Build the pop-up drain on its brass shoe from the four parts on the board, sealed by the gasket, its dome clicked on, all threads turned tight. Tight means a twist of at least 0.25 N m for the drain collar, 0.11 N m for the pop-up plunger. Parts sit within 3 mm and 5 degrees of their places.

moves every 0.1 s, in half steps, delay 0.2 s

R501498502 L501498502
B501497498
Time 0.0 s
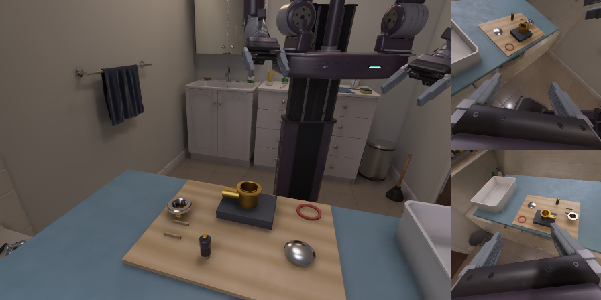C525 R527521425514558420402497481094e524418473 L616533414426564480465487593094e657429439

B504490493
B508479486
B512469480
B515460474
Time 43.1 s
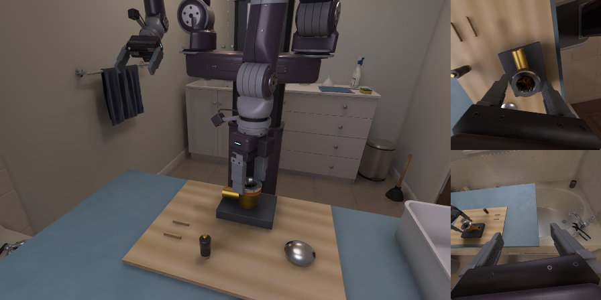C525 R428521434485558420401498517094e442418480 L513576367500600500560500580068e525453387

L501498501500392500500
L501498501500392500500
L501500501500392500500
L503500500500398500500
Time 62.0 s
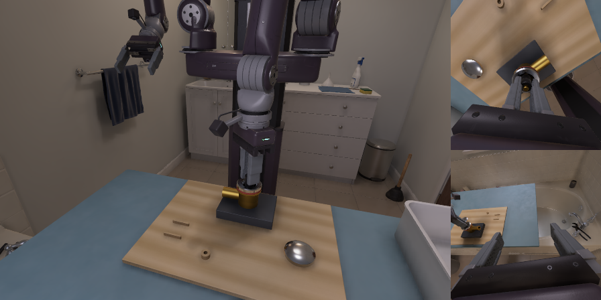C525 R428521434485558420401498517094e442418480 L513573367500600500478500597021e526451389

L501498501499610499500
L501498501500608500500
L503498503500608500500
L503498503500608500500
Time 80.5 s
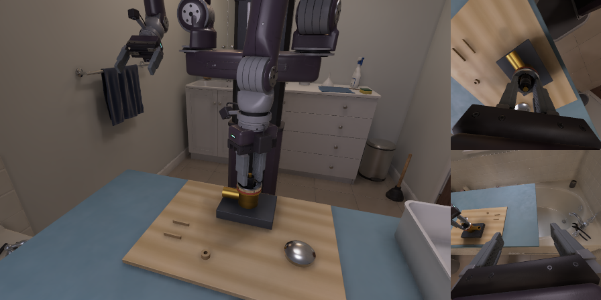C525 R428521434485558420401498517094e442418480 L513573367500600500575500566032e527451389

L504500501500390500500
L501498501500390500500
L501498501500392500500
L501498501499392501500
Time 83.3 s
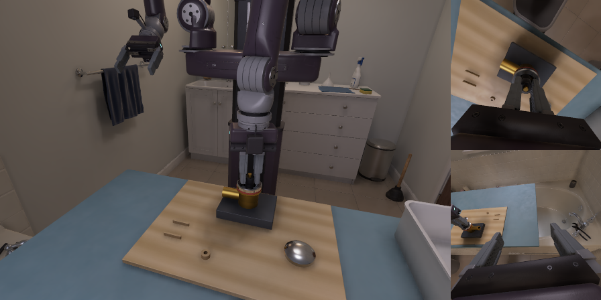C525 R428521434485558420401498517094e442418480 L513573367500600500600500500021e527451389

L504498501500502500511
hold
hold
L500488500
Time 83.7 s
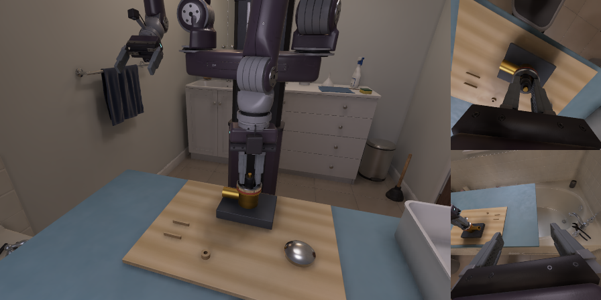C525 R428521434485558420401498517094e442418480 L513573367500600500600500499032e527451389

L500474500500496500500
L507464498506484500500
L514464497513470501540
L524476489519454503540
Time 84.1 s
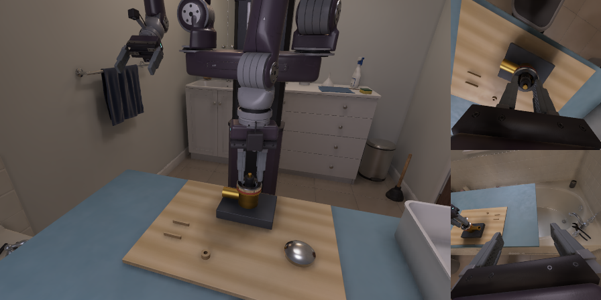C525 R428521434485558420401498517094e442418480 L513570367500600500600500501032e528448390

L530492482522444506540
L533502479522440509513
L532506477522438512500
L529510477520438513500
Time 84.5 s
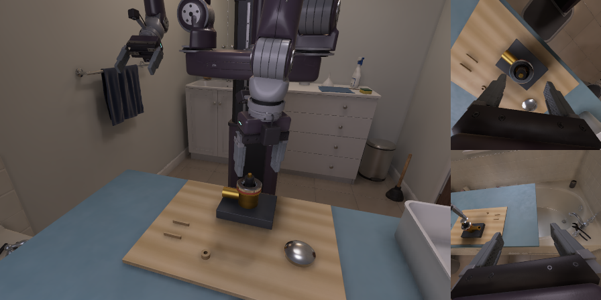C525 R428521434485558420401498517094e442418480 L518566364494599514593500537080e536448385

L529512477518440516500
L527512476516440518500
L527512476515440519500
L527514473511440521500
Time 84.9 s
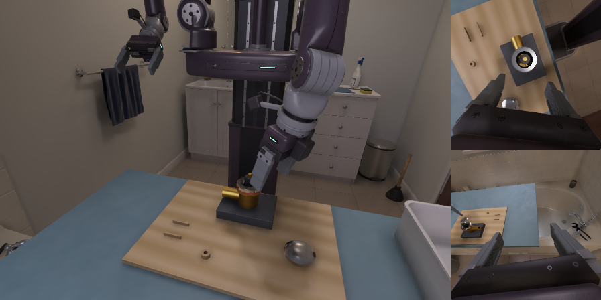C525 R428521434485558420401498516094e442418480 L524568359475594522566500575080e548454378

L526514472507440522500
Re501500499 L524514471505438524500e556524486
L526514469502440524500
L527516468500440524500
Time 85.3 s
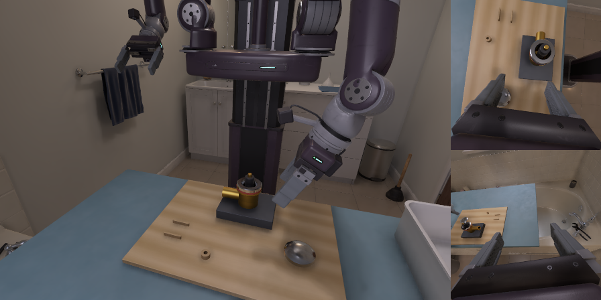C525 R428521433485558420401498516094e442418480 L529572353452587512525500597080e560460375

L525518466498438523500
L525520466495438523500
L523520466493440523500
L520518469490446520500
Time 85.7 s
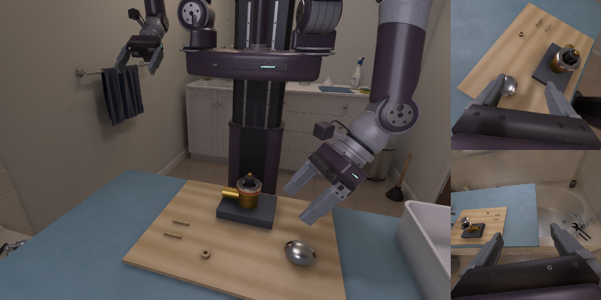C525 R428521433485558420401497517094e442418480 L534576345437577486478500598080e570467376

L517518472489454515500
L510520480493472507500
L502520489497490503500
L498512496
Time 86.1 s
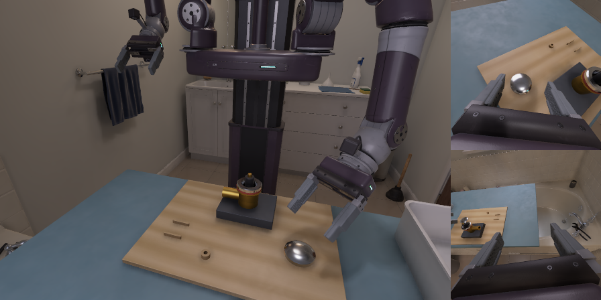C525 R428521434485558420401497517094e442418480 L539580338438566458444500583080e573476378

hold
hold
hold
hold
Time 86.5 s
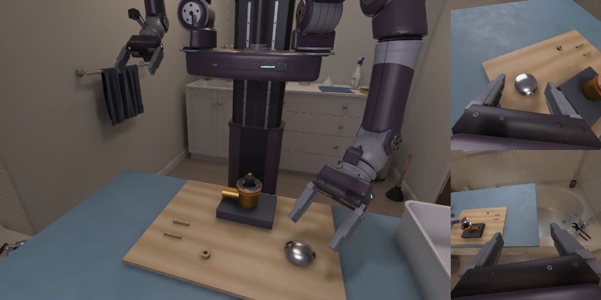C525 R428521434485558420401497517094e442418480 L539583337439566457442500582080e573477378

hold
L499498501
hold
L499498501
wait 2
L494506500
L487514499
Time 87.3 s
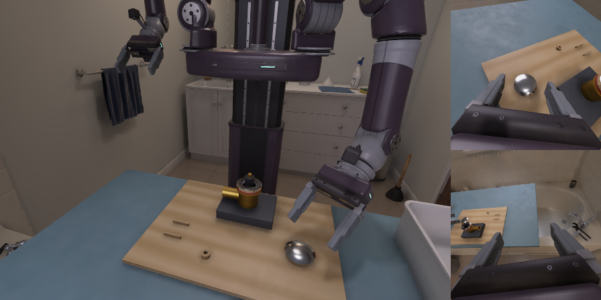C525 R428521434485558420401497517094e442418480 L538583337439566457442500582080e572477378

L484526496
L483534492
L484530491
L488522495
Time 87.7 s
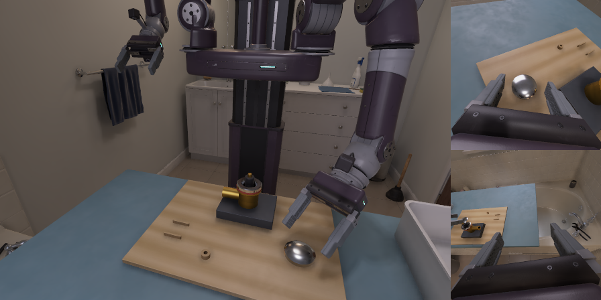C525 R428521434485558420401497517094e442418480 L535588336438566457442500582080e569483377

L491514498
L496510499
hold
hold
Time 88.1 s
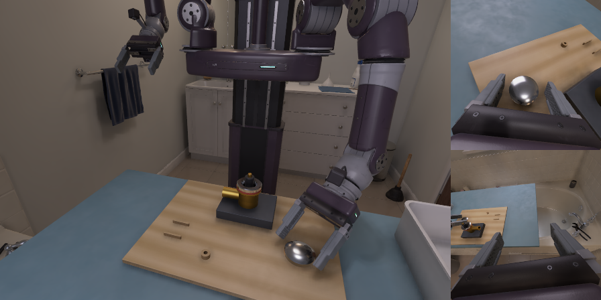C525 R428521434485558420401497517094e442418480 L533592334438566457442500582080e568487377

L501498501500500500460
L501498501500500500460
L501498501500500500460
L499498501500500500490
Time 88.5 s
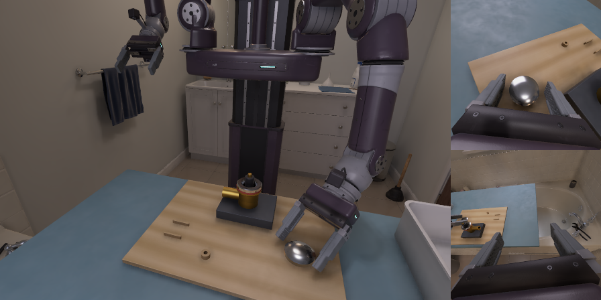C525 R428521434485558420401497517094e442418480 L533592334438566457442500582058e568488376

L499498501500500500490
L501498501500500500490
L501498501
hold
hold
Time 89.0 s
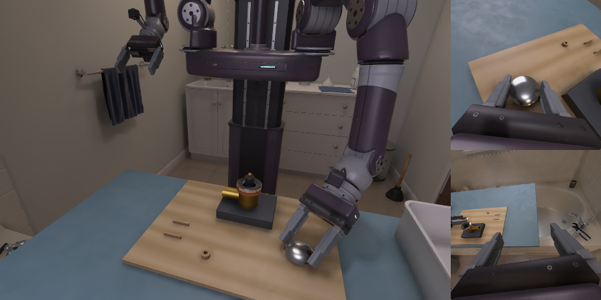C525 R428521434485558420401497517094e442418480 L533592334439566457442500582057e568487376

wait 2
L500488503
L500472503
L498450511499504501500
L495434526500510500500
L493422543500514500500
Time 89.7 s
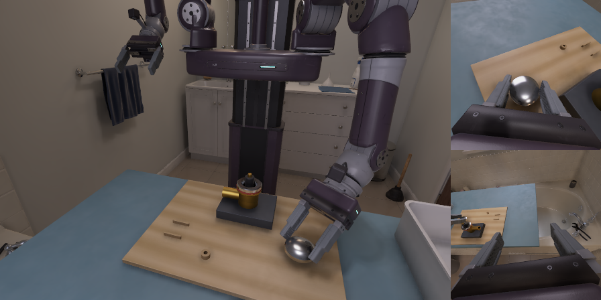C525 R428521433485558420401497517094e442418480 L532587335438566457443500582057e568482377

L490422558500516500500
L486428571499514501500
L484436580500514503500
L484448588501516501500
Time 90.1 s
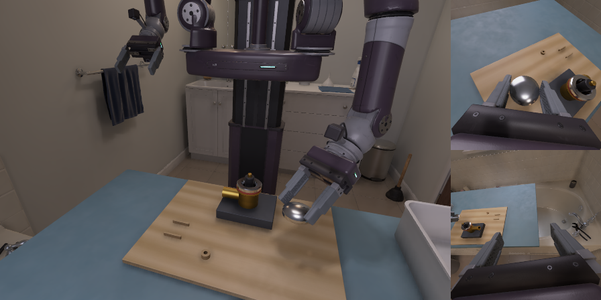C525 R428521433485558420401497517094e442418480 L531571347435566463451501587057e568465381

L484458591501516501500
L484472586501514501500
L486488574501512501500
L491498554
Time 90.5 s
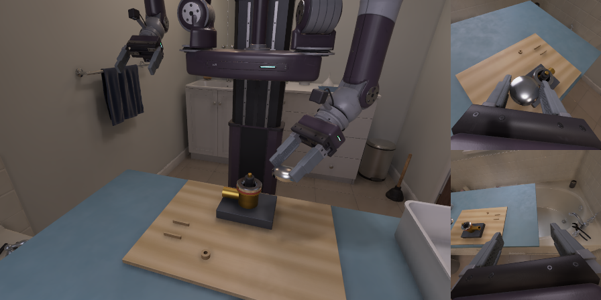C525 R428521434485558420401497517094e442418480 L527561365431566470460500592057e567455387

L494504533
L498504517500502500500
hold
hold
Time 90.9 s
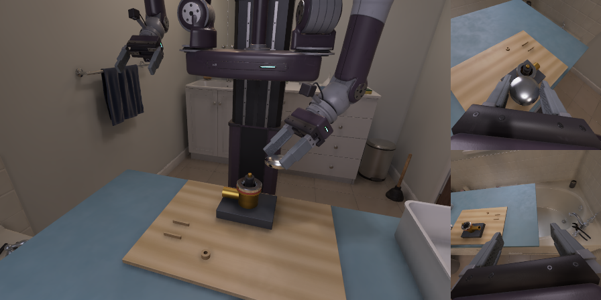C525 R428521434485558420401497517094e442418480 L526562373430566472463500593057e567455389

hold
L490498496
L477498493
L463496488
L452494481
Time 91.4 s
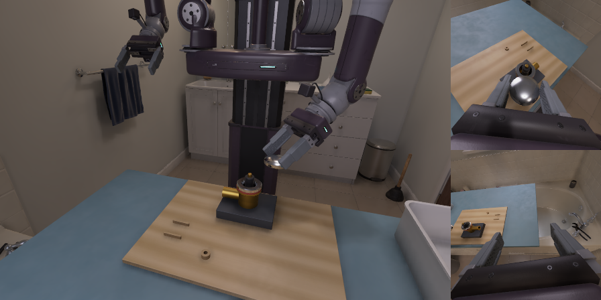C525 R428521434485558420401497517094e442418480 L524562373430566472463500593057e564455389

L452496481
L460500485
L468504487
L476508491
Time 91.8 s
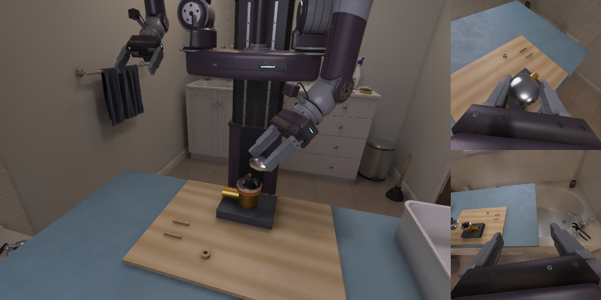C525 R428521434485558420401497517094e442418480 L514562369430566473463500593057e555455389

L486512495
L493516499
L500514500
L501512501
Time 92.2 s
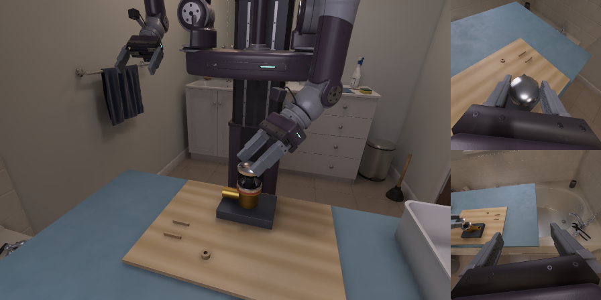C525 R428521434485558420401498517094e442418480 L510564367430566472463500593057e551458388

L501508501
L500508503
hold
hold
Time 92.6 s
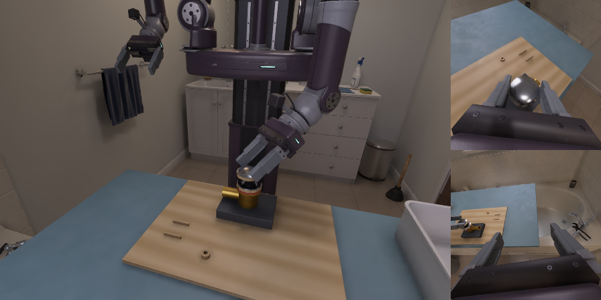C525 R428521434485558420401497517094e442418480 L510566367430566472463500593057e551459387

L500500503
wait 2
L500502503
L500506503
L500508503
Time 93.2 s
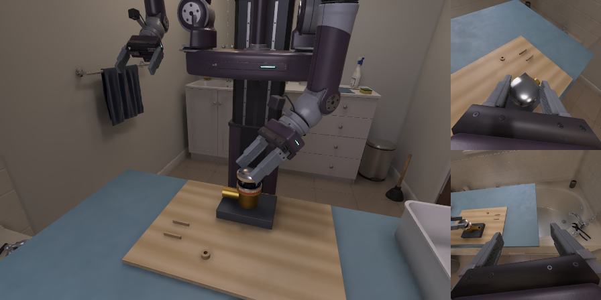C525 R428521434485558420401497517094e442418480 L510567367430566472463500593057e551460387

L500510503
L500512503
L500514503
hold
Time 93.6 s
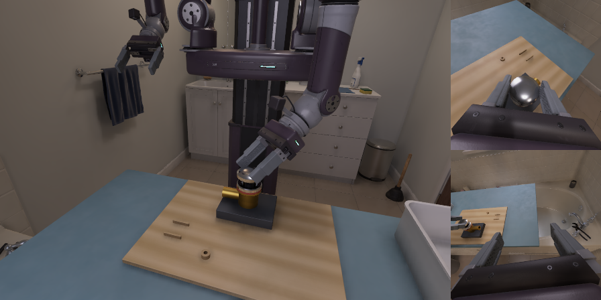C525 R428521434485558420401497517094e442418480 L510567367430565472463501593057e552461387

hold
hold
L500504503501500499513
L500498503
L500492500
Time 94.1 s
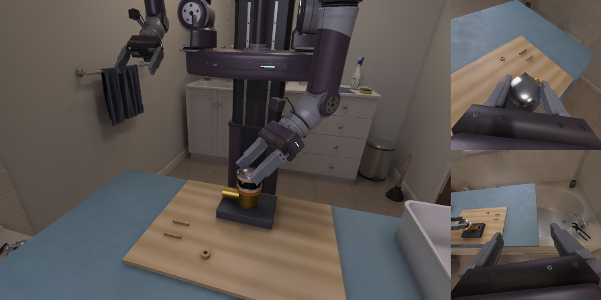C525 R428521434485558420401498517094e442418480 L510568367430565472463501593057e552462387

L501484499
L501478501
L500474503
L501478501
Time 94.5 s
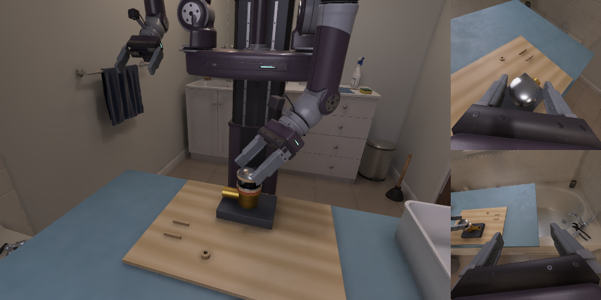C525 R428521434485558420401498517094e442418480 L510566367430566472463500593070e552459388

L501484501
L500490500
hold
hold
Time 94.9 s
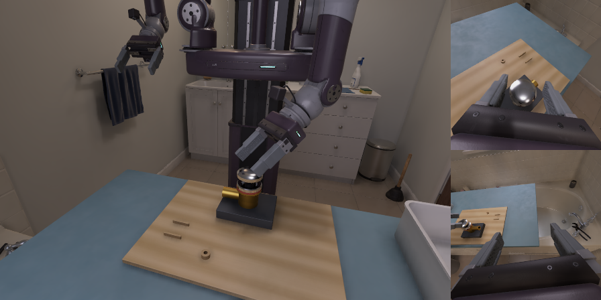C525 R428521434485558420401498517094e442418480 L510562367430566472463500593070e552455389

L501498501500500500460
L501498501500500500460
L501500501500500500460
L501500501500500500471
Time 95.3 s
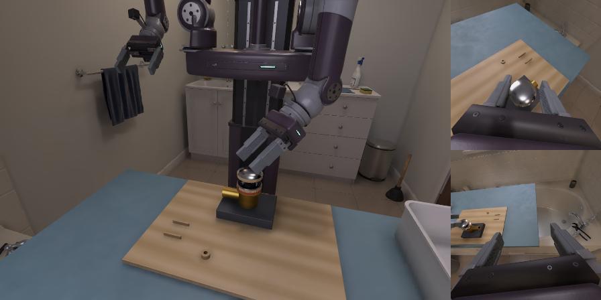C525 R428521434485558420401498517094e442418480 L510562367430566472463500593030e552455389

hold
hold
hold
L500502500
L500508500
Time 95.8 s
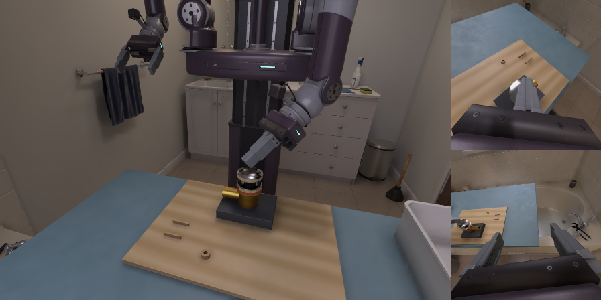C525 R428521434485558420401498517094e442418480 L510562367430566472463500593000e552455389

L501510501
L501508501
hold
L501500501
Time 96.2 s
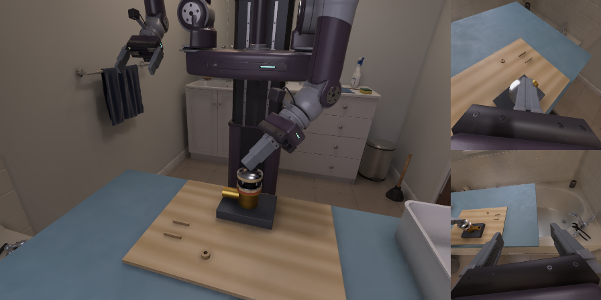C525 R428521434485558420401498517094e442418480 L509564367430566472463500593000e551457388

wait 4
L503500500
hold
hold
hold
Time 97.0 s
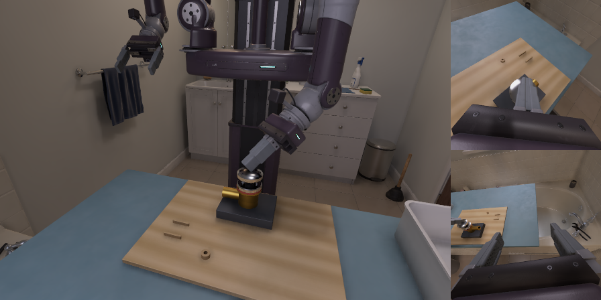C525 R428521434485558420401498517094e442418480 L510564367430566472463500593000e552457388

L500504500
L500506500
L501510501
L503512503
L502516504
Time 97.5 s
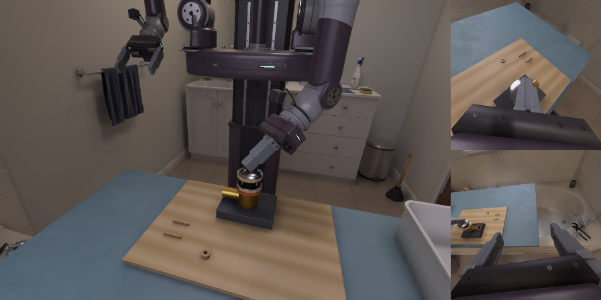C525 R428521434485558420401498517094e442418480 L510564366430565472463501593000e552458388

L500518503
L501520501
L501522501
hold
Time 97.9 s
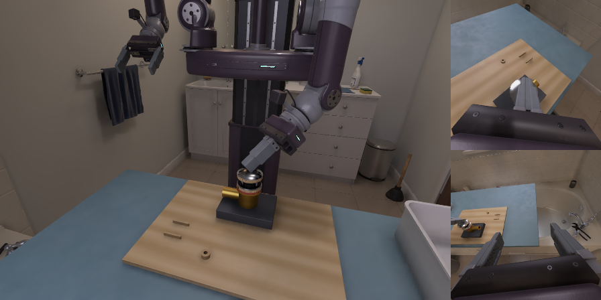C525 R428521434485558420401498517094e442418480 L510564367429564471463501593000e552459388

hold
hold
L501512501
L503500503504500496540
L509474502504500496540
